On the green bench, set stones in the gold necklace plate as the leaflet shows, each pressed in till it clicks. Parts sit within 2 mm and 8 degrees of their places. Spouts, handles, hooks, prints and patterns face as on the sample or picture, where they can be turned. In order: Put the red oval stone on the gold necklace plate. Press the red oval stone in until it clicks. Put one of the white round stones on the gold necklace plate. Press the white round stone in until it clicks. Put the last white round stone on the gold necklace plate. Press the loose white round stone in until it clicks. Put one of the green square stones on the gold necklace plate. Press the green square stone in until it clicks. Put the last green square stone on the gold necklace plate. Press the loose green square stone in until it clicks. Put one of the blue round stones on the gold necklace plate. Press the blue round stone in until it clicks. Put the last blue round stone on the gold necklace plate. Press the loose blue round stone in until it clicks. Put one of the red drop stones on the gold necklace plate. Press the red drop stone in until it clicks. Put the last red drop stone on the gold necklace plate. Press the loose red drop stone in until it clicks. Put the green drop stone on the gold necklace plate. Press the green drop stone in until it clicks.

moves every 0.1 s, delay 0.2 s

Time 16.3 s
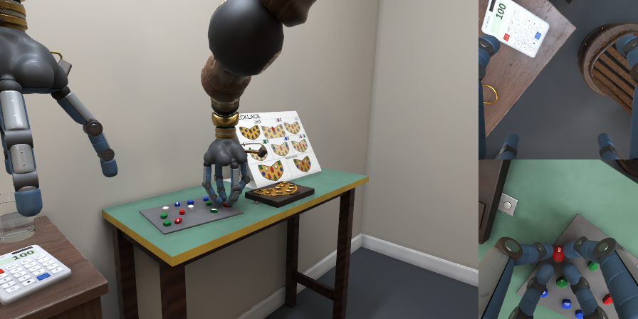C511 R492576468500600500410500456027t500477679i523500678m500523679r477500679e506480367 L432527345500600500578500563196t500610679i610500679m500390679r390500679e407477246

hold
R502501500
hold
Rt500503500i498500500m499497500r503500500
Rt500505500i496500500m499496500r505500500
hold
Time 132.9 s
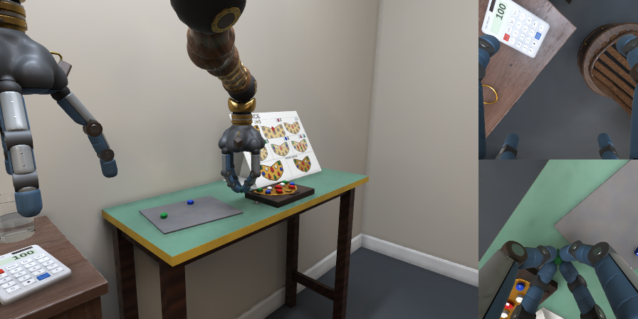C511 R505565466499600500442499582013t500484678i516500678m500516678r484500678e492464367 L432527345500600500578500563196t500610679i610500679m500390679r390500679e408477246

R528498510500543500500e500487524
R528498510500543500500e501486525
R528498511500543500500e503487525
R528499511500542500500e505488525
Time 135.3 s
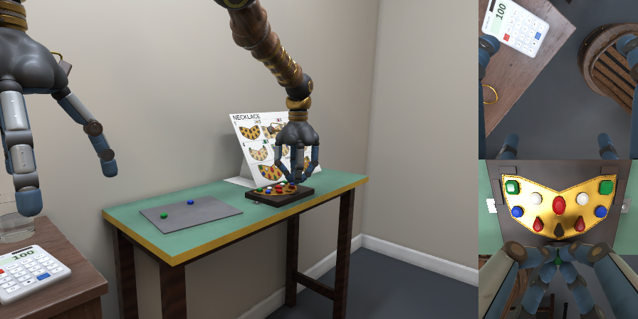C511 R546564486500600500600500499013t500484678i516499678m500516678r484500678e501446406 L432527345500600500578500563196t500610679i610500679m500390679r390500679e408476246

R495513505501500500500
R499510502
R501507500e504503503
R501504499
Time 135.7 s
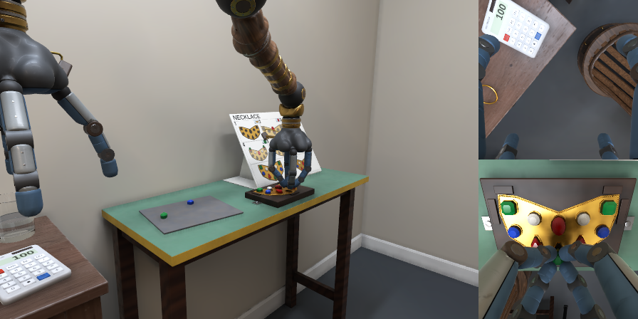C511 R542570491500600500600500499013t500484678i516499678m500516678r484500678e504450407 L432527345500600500578500563196t500610679i610500679m500390679r390500679e408476246

R500503500
R500503500
R501502499
hold
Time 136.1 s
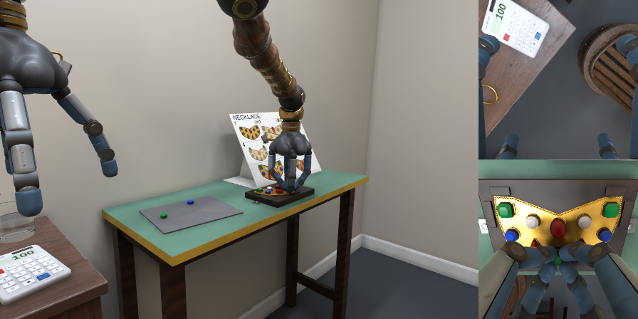C511 R542572491500600500600500499013t500484678i516499678m500516678r484500678e505450408 L432527345500600500578500563196t500610679i610500679m500390679r390500679e408477246

hold
hold
Rt500501499i498500498m500498499r502500499
Rt500499500i499500500m500499500r501500500
Ri501500500m500501500r499500500
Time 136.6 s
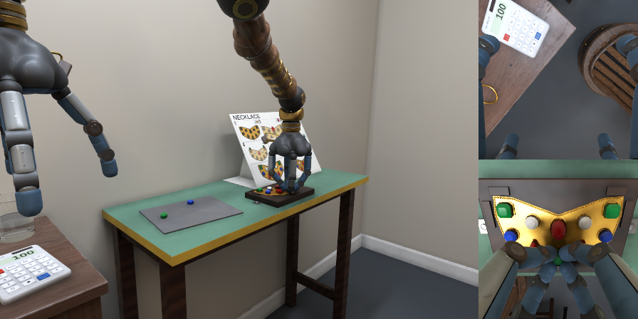C511 R542573491500600500600500499013t500483678i516499678m500516678r484500678e505451408 L432527345500600500578500563196t500610679i610500679m500390679r390500679e408477246

Rt500498500i502500500m500502500r498500500
hold
hold
R501497500i502500500m500501500r499500500
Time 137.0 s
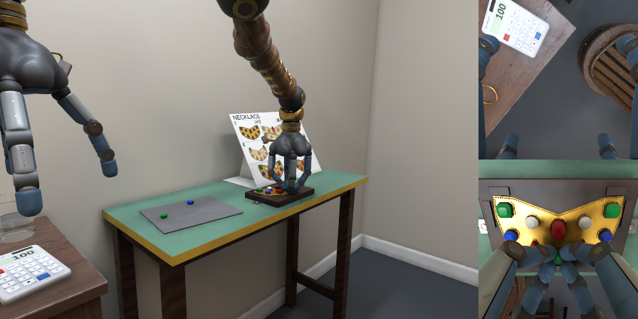C511 R542573491500600500600500499016t500482678i518499678m500517678r482500678e505451408 L432527345500600500578500563196t500610679i610500679m500390679r390500679e408477246

R501493500t500499500m500502500r498500500
R501492499m500502501
R501495499t500499501i501501501
hold
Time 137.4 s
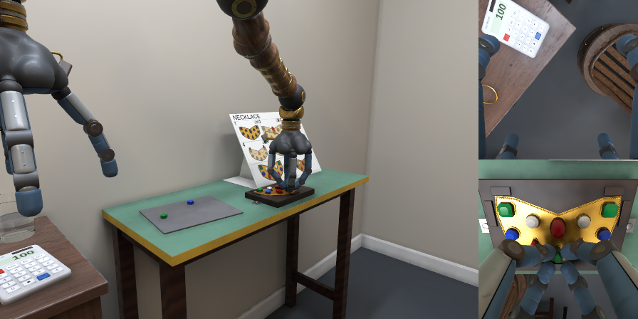C511 R542571491500600500600500499019t500480678i519499678m500519678r481500678e505450408 L432527345500600500578500563196t500610679i610500679m500390679r390500679e408477246

hold
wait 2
R501498499t500503500i497500500m500497500r502500501
R501497499t500506500i495500500m500495500r504500501
R501496500i494500500m500495500r505500500
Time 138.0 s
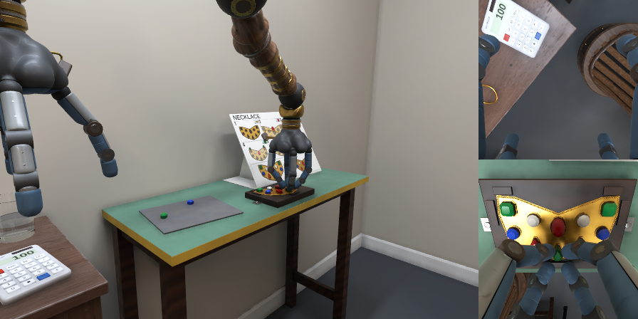C511 R542570491500600500600500499021t500480679i520500679m500520679r480500678e504450408 L432527345500600500578500563196t500610679i610500679m500390679r390500679e408477246

R501497500t500506500i494500500m500494500r506500500
Rt500506500i494500500m500494500r506500500
Rt500506500i494500500m500494500r506500500
R501501499t500506499i493500499m500493499r507500499
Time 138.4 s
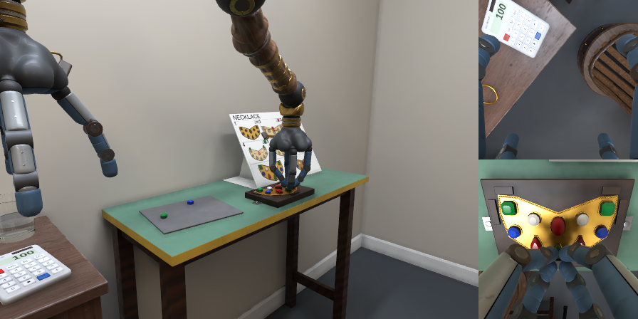C511 R542569491500600500600500499008t500487679i514500680m500514680r485500679e504449408 L432527345500600500578500563196t500610679i610500679m500390679r390500679e408477246

Rt500504499i495500499m500495499
R501503500t500507497i491500496m500492496r509500496
R501505500i491500495m500491495r509500495
R501507499
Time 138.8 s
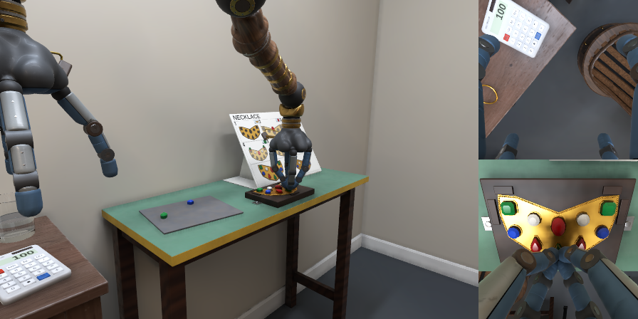C511 R542570491500600500600500499003t500489681i512500681m500512681r488500681e504449407 L432527345500600500578500563196t500610679i610500679m500390679r390500679e408477246

R501510499t500508496i489500494m500488494r512500494
R501514499
R502517498r512499494
R502518498
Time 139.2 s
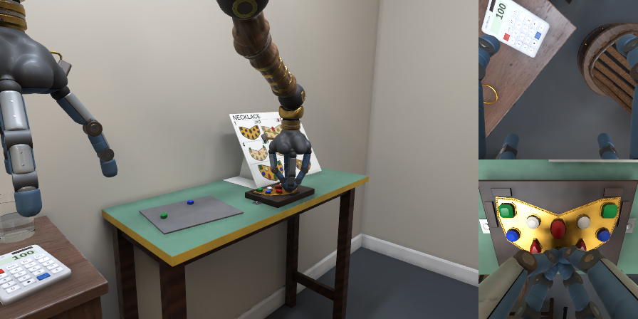C511 R542571491500600501600500499000t500492680i510500680m499511680r488501681e505451408 L432527345500600500578500563196t500610679i610500679m500390679r390500679e408476246

hold
hold
R502510498t500503498i495500497m500494497r506499497e503502502
R502503498t500499500i500500501m500499500r501500500e499497501
